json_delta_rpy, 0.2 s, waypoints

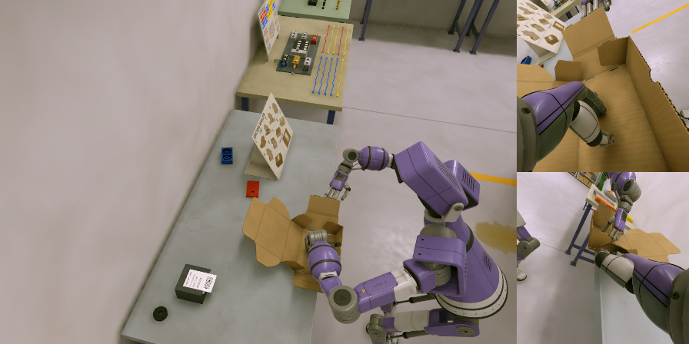R 482 -247 829, 1 8 -100, 14 99 8, 44, tips 55 92 68, 27 144 96, 4 156 99, -18 144 97. L 467 97 803, -15 15 -98, -47 86 20, 43, tips 15 -18 125, 21 -76 125, 4 -76 125, -12 -77 121. Base. Camera 327 1020 2202, 30 -64 -71, -90 -44 2

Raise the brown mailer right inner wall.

{"right": {"position": {"x": -5.0, "y": 27.9, "z": 24.7}, "rotation": {"roll": 0.3, "pitch": 0.0, "yaw": 0.0}, "grip": 0.47, "thumb": {"thumb_x": 1.5, "thumb_y": 0.0, "thumb_z": 0.0}, "index": {"index_x": -0.6, "index_y": -0.7, "index_z": 0.7}, "middle": {"middle_x": -0.2, "middle_y": 4.6, "middle_z": -7.1}, "ring": {"ring_x": 0.2, "ring_y": -0.2, "ring_z": 0.1}}, "left": {"position": {"x": -2.6, "y": 3.3, "z": -9.5}, "rotation": {"roll": 0.9, "pitch": 1.4, "yaw": 0.1}, "grip": 0.53, "thumb": {"thumb_x": -0.6, "thumb_y": 0.3, "thumb_z": -0.1}, "index": {"index_x": 0.0, "index_y": -0.3, "index_z": 0.0}, "middle": {"middle_x": -0.3, "middle_y": -15.4, "middle_z": 4.0}, "ring": {"ring_x": 0.0, "ring_y": -0.1, "ring_z": 0.0}}}
